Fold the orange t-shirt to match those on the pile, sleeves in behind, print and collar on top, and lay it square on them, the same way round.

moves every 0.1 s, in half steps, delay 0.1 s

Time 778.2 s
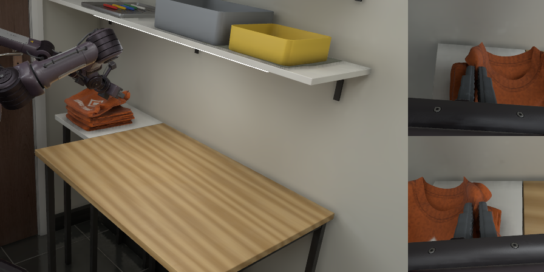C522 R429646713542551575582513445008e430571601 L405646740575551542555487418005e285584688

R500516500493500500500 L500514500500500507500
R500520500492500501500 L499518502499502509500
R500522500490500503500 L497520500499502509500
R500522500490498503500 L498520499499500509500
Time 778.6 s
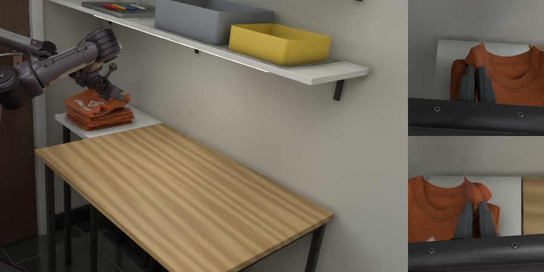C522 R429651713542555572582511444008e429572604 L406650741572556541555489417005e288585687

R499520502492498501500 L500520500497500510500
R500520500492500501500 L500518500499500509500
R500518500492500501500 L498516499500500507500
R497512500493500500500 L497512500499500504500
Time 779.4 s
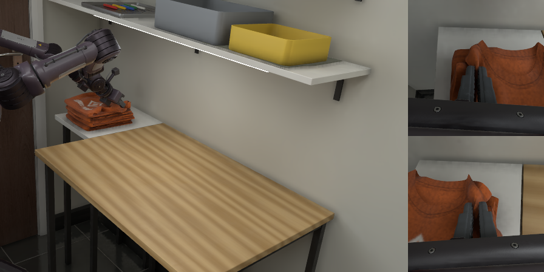C522 R430657714540563567583507444008e428573608 L406656741566563540556493417005e293587686

R500502497500500500506
R501500496
R503500495500500500506
R503500495
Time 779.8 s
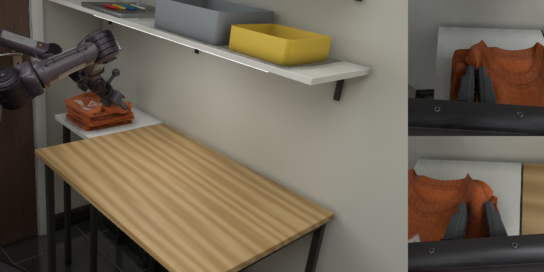C522 R431658713540563567583507444031e428574607 L406656741566564540556493417005e293587686

R503498495500500500506
R505498493
R503498495500500500506
R503498495
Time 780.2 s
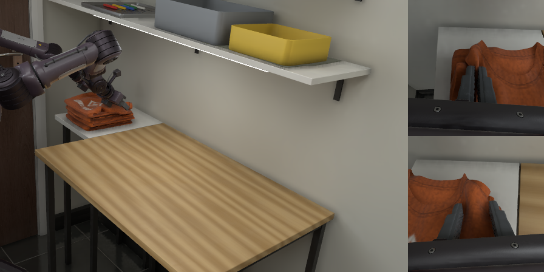C522 R432659712540563567583507444043e429574606 L406656741566564540556493417005e293587686

R503498495500500500506
R503498495
R503496495500500500503
R503496495
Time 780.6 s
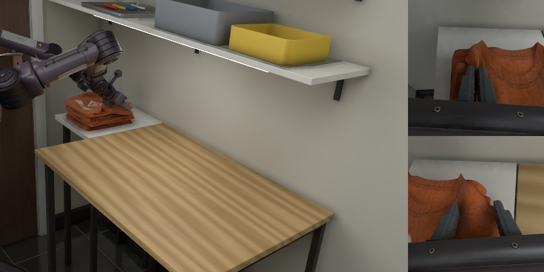C522 R433659712540563567583507444052e430574605 L406656741566564540556493417005e293587686

R503496495
R503496495
R503496495
hold
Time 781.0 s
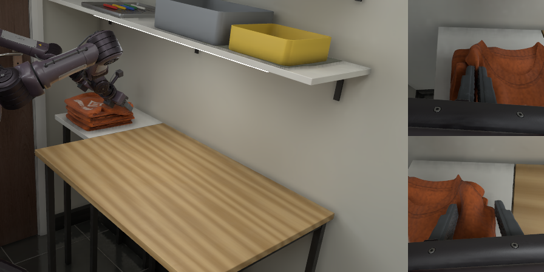C522 R434658711540563567583507444052e430574604 L406656741566564540556493417005e293587686

R500498497
hold
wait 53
R496494499500500500495
R494490501500500500487
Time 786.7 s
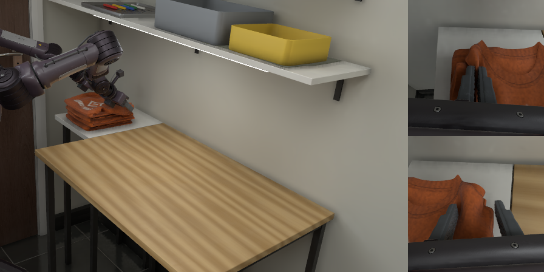C522 R435658711540563567583507444052e430573603 L406656741566564540556493417005e293587686

R493490503
R490492503500500500478
R489494505
R489496505501500498478
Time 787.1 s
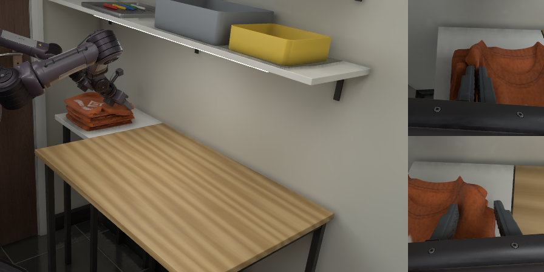C522 R433657711540563567583507444035e429573604 L406656741566564540556493417005e293587686

R490498503
R490498503500500500492
R492498504
R493500503500500500495
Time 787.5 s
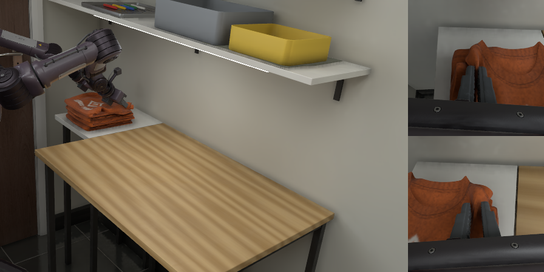C522 R432656712540563567583507444013e429573605 L406656741566564540556493417005e293587686

R492500501
R492498501
hold
hold
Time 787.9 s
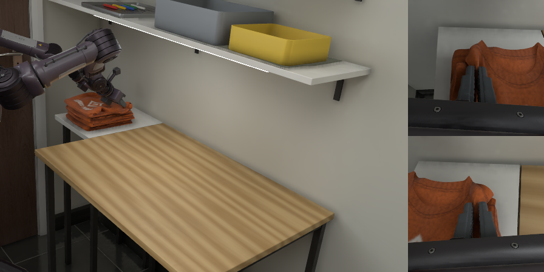C522 R431657713540563567583507444008e428573606 L406656741566564540556493417005e293587686

hold
R497498500
hold
R496498499
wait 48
R497492498501500498500 L496494499500500497500
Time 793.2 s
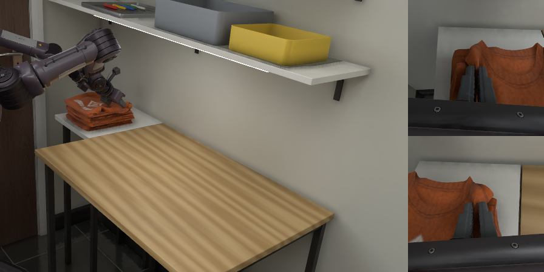C522 R431657713540563567583507444008e428573607 L406656741566564540556493417005e293587686

R497488498504500498500e504506498 L496488499501500496500
R497480498507500497500 L494480498503500492500
R496474495508500496500 L495472497504500491500
R493468495511500495500 L495468497504500491500
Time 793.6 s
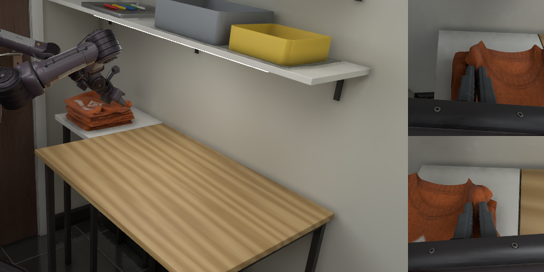C522 R430654713541560569583508444008e429573605 L406654741569560541556492417005e291586687

R495468497511502495500 L492468497504498491500
R496470495510502497500 L492470497504498488500
R496472495510500497500 L494472498503500490500
R495478497507500497500 L496478499503500492500
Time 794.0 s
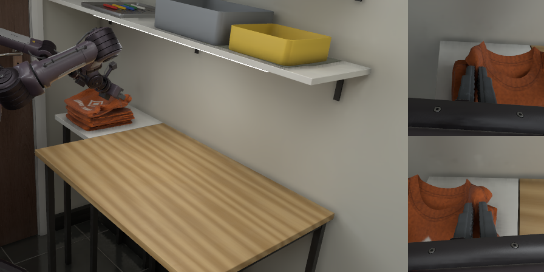C522 R430647712543553573582510444008e429571602 L405647741573554543556490418005e286584688

R497484498504500498500 L497484498
L497492498501500498500
R500496497501500498500
R498498499
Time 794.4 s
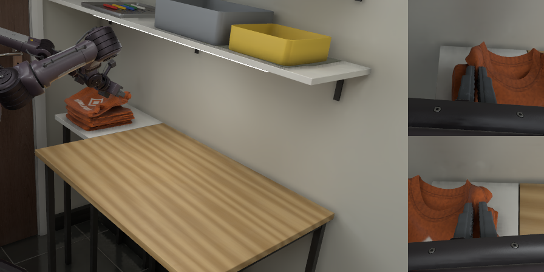C522 R430645712544551575583510445008e430570601 L405645740574551544556490417005e284584688

hold
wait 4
R498498499502500501500 L498500499497500498500
R498498499504500505500 L498500499495500497500
R498500499506500509500 L496498499492502494500
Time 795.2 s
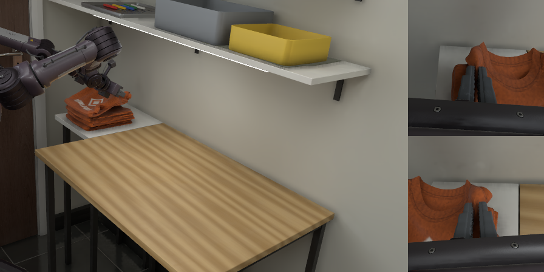C522 R430645712544550575583511445008e430570601 L405645740574551543555489418005e284584688

R498500499509498511500 L497498498487502491500
R497500498511498515500 L498500499483502490500
R498500499513498519500 L498502499481502489500
R498502499515496520500 L498502499478502487500
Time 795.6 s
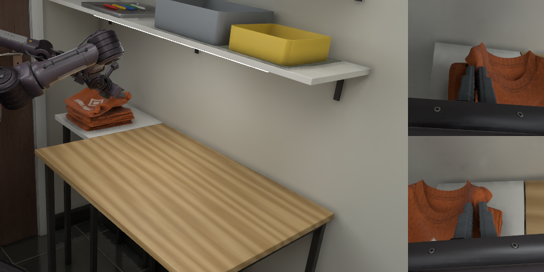C522 R430645712537549579581524447008e433573595 L405645741578551536553476419005e282587690

R498502499515496520500 L498502499476504485500e495526507
R497502500517498522500 L498502499476504485500
R497502500518498523500 L497502498476502485500
R497502500518496523500e507512490 L497502498474504484500
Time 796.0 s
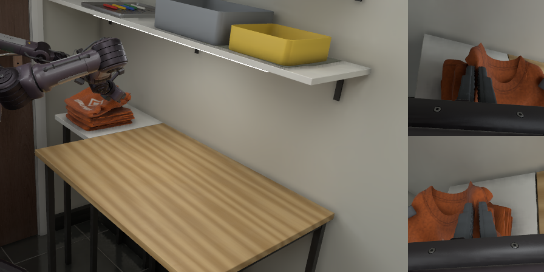C522 R430646713528544585577543452008e438578589 L405646740584548525548456424004e279593691

R498500499517496522500e501498496 L498502499476504485500
R498498499515496520500e500498500 L498502499478502487500
R498500499513498519500 L498500499479502488500
R498502499513498516500 L498500499481502489500
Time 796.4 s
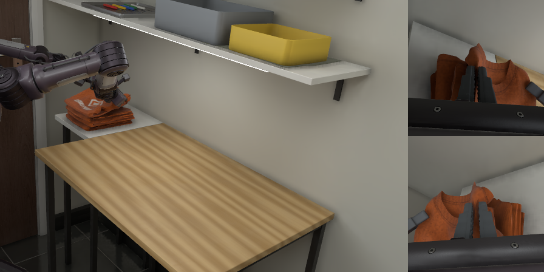C522 R430647713519537591569561461008e438579587 L405647741589542515541438433004e278599692

R497502500511498513500e500506507 L497502498484502491500
R496500499506498509500 L497498498490502493500
R496496499504498505500e495494511 L497498498493502495500
R497498498503500502500
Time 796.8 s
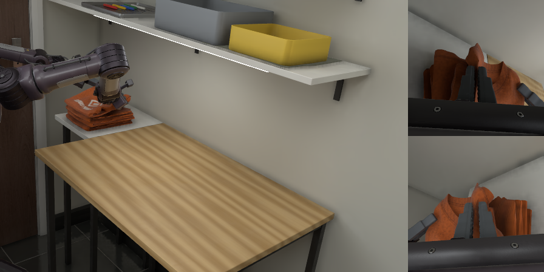C522 R430647713514533593563569466008e438579587 L405647741592538510536429439004e278602692

hold
R498498499
hold
hold
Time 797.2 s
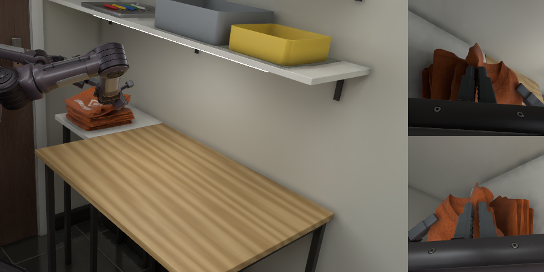C522 R430647713514532594563570466008e438579588 L405647740592538509535429439004e278602692

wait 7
R498500499498500499500 L498498499502500501500
R498502499497500498500 L498500499503500502500
R498502499495500494500 L497504500505500503500
R498504499493500493500 L497506500507500507500
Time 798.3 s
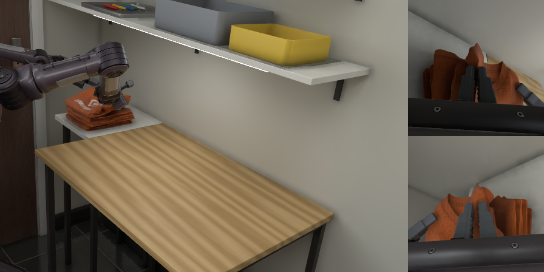C522 R430648713515534593564568465008e438579588 L406648741592539510536430438004e278602692

R498508499491500491500 L497508500509500509500
R498510499488500489500 L498508499510500510500
R501510498486500488500 L498512499514498512500
R500510500486500488500 L497512500514498512500
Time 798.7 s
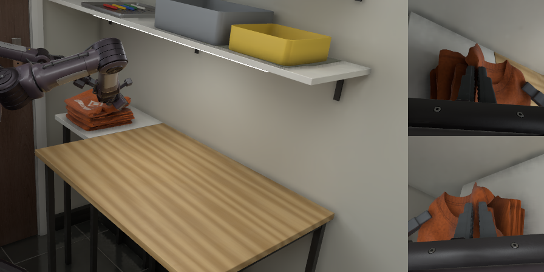C522 R430650713518540590569560460008e436576590 L406650741588545513541438433004e280600692

R498512499486500488500 L497510500514500512500
R498512499486500488500 L497512500514500512500
R500510500486500488500 L497510500514500512500
R498510499488500489500 L498510499512500511500
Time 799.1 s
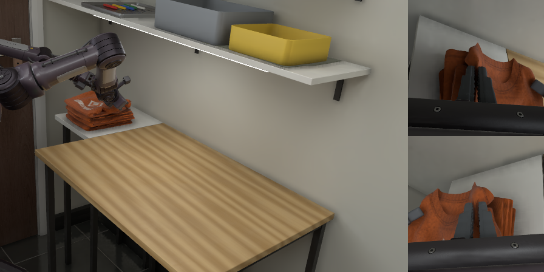C522 R431654713522548585575548454007e433573595 L406654742583552519547451427004e283596691

R498508499490500490500 L498508499511500508500
R500506500491500491500e497504515 L497508500510500507500
R498504499493502495500e504514508 L497504500505500506500
R500504497497502498500e505514506 L498502499503500502500
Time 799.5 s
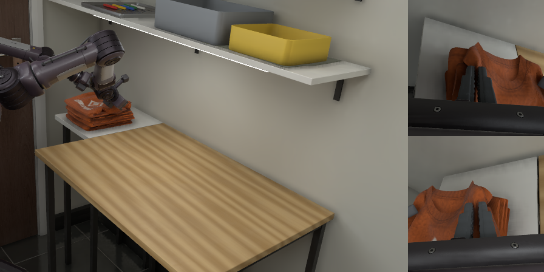C522 R431655713525552582577541451007e432572597 L406656742580555522550458424004e285595690

R498500499498500499500e501508506 L500500497502500501500
L497500498
hold
hold
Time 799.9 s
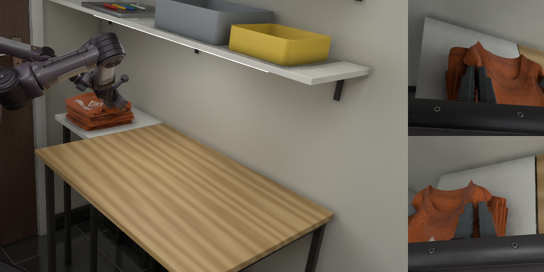C522 R431656713525553581577540450007e433574597 L406656742580556523550459424004e286595690

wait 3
R497498498500500500515 L497498498500500500518
R496498499 L498496496
R497496500
R497496500 L500496497
R496496499 L500496497
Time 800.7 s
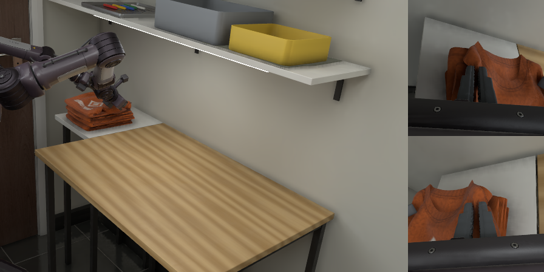C522 R431656713525553581577540450014e433574597 L406656741580556523550459424011e286594690

R496496499
R496494499 L498496496
R496494499 L498496496
R497494498 L497494498
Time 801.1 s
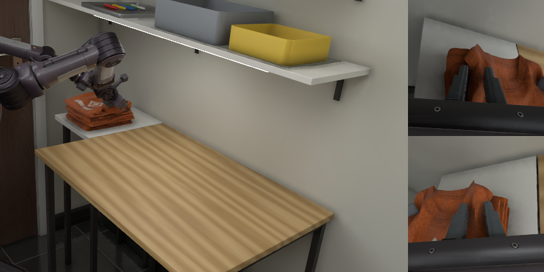C522 R430655714525553581577540450022e433573597 L407655741580556523550459424022e286594690

R498492496 L494492498
R500488493 L490486500
R500484490 L487482501
R501480488 L487480501
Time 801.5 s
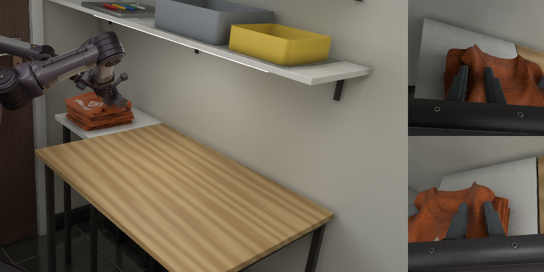C522 R430653713525553581577540450022e433572595 L405653741580556523550459424022e284593690

R498478489 L487480501
R496480488 L487480501
R497482490 L488482499
R497488493 L491488499
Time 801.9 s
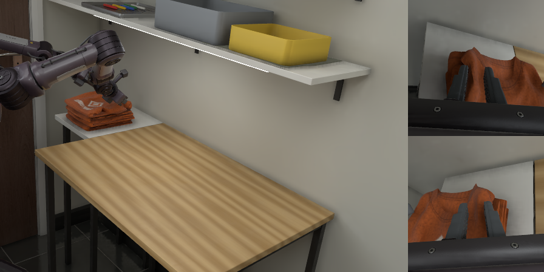C522 R431649710525553581577540450022e433571591 L403649742580556523550459424022e282590690

R497494498
L497498498
hold
R497496498501500498503 L497498498500500500503
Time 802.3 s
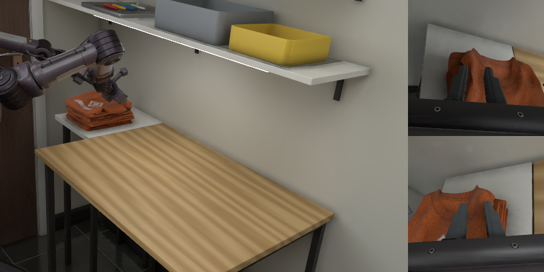C522 R430648710525553581577540450022e433571591 L403648741580556523550459424022e281590690

R495492494498498499500 L493494495502500501500e504494498
R491488489498498499508 L489488492503500502508e500484497
R487482481497498498500 L482478487504498505500
R484476474494498498507 L475474480504498508507
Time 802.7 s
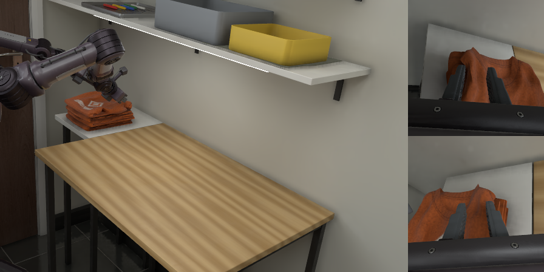C522 R430647709525553581578539451030e434570590 L402647741579556523551461423030e281588690

R480472466491498499500 L471470475506498509500
R477468464491498499506 L469468471507498510506
R476468461491496496500 L469470468509498511500
R476472461491496496507 L466474468509498511507
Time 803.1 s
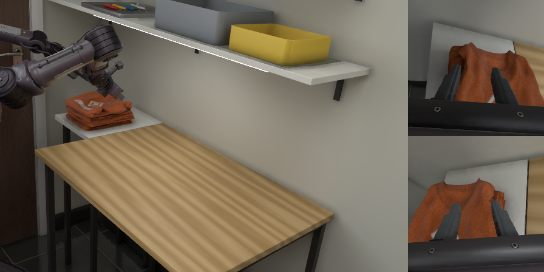C522 R425641701524558578579535450043e433565582 L396640735574561528555469422043e274578688

R478478462491496499500 L469480468506498512500
R478482465491496499506 L472486467505496511506
R481488464491496499500 L474492467504496508500
R479492463492494497507 L474498464504498508507
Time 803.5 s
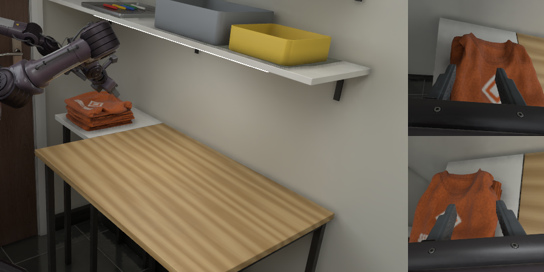C522 R421636693522563575582530451056e432562576 L389637728568565533559478422056e270571686

R479494461491492496500 L472498460506498509500e494476488
R481494457490492497508 L471498455506496509508
R482494456490494497500e504506473 L470498452503496510500
R481494454490492497507e504508473 L470498452503496510507
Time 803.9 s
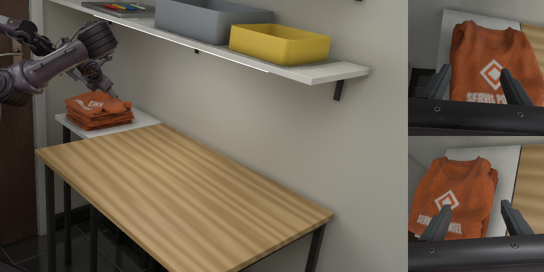C522 R417635686520567572585525453071e432562571 L384637720564568537561484423071e268567684

R481496457490492497500 L469498454504496508500
R483496458491492496506 L469500454504496508506
R483496461492492497500 L471500457503496510500
R485496462491494499504 L476500461503498510504
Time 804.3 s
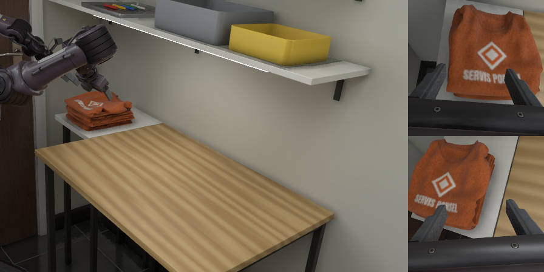C522 R413635675517572567588519457084e432564562 L377637709557571541565491425084e266562680

R487496466491494499500 L481498464503498507500
R489496475494494498500 L481498472502498504500
R491498481 L485498480500498503500
R494498488498498499500 L490500486e506492492
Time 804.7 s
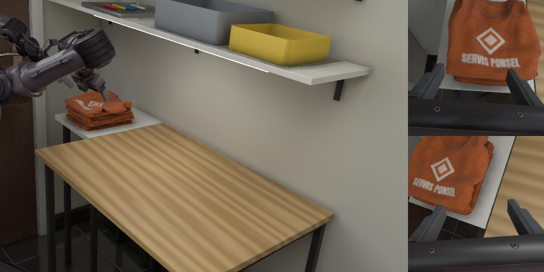C522 R411634669515575565590517460088e432565559 L374636702554572543566496425088e266560679

Le506494495
L497498498502500501500
hold
hold
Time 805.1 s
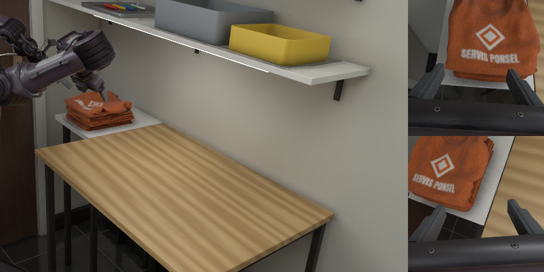C522 R411634668515575564591516461088e432566557 L373636700553573544567496426088e267558678

L498504496
L499512494
L501520491501500498500
L503528490502500497500
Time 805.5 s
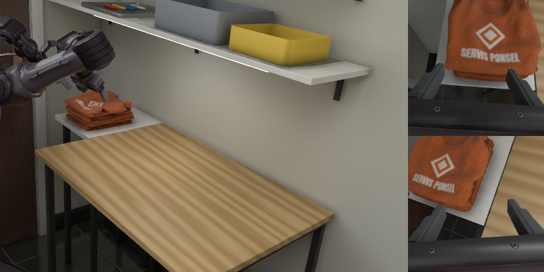C522 R411634668515575564591516461088e432566557 L373638700552573544567497426088e268558678

L502536487504500498500
L503540485504500498500
L506544485505500496500
L506546485505500496500
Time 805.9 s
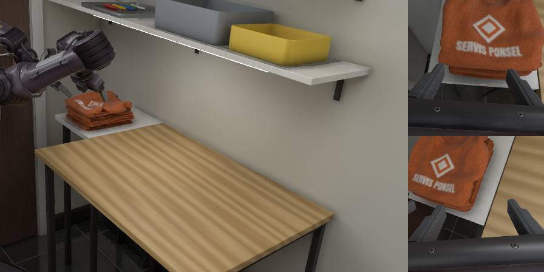C522 R411634668515575564591516461088e432566557 L374647697554571546567498426088e273563681

L506548485504500498500
L506546485504500498500e533520506
L506542487505500496500e532518503
L504538491
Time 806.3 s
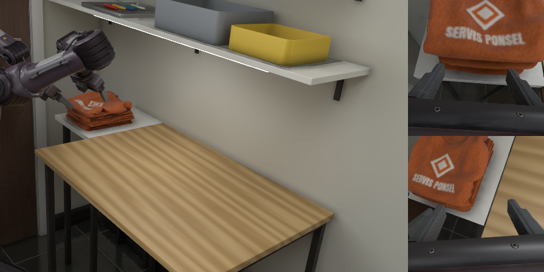C522 R411634668515575564591516461088e432566557 L376658694555568548567499426088e280567682

L505534493502500497500
L505534496504500498500
L507534497504500498500
L507532497502500497500
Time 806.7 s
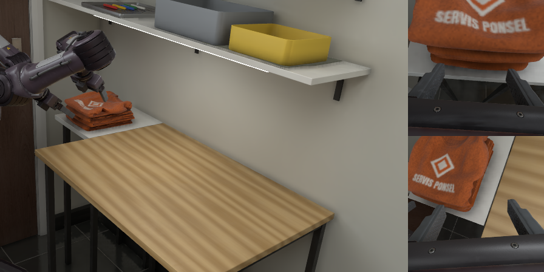C522 R411634668515575564591516461088e432566557 L378665693556566550567500426088e284571683

L506526499
L506516502501500498500
L507510505
L508504506
